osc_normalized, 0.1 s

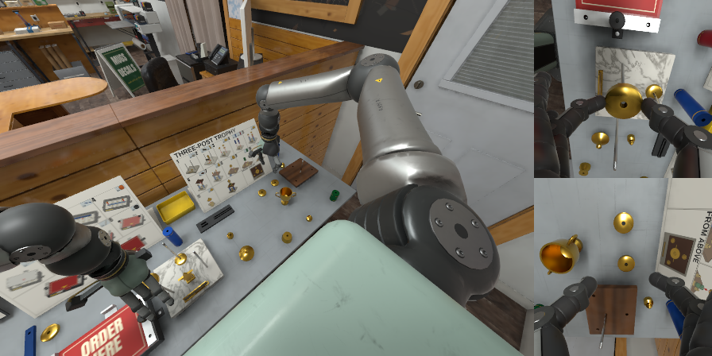R 548 -417 172, -1 0 -100, 99 10 -1, 56, tips 0 -38 144, 23 101 131, 0 36 147, -23 102 129. L 397 123 198, 1 0 -100, 100 4 1, 36, tips 0 28 145, 23 -80 145, 0 -26 146, -23 -80 145. Base. Camera 116 -51 734, 51 -42 -75, -63 -77 0

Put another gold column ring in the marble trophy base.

[0.000, 0.000, 0.000, 0.000, 0.000, 0.000, 0.10, 0.000, 0.000, 0.000, 0.000, 0.000, 0.000, 0.000, 0.000, 0.000, 0.000, 0.000, 0.000, 0.002, -0.001, -0.012, 0.000, 0.000, 0.000, 0.66, 0.000, 0.000, 0.000, 0.000, 0.000, 0.000, 0.000, 0.000, 0.000, 0.000, 0.000, 0.000, 0.000, 0.000, 0.000]
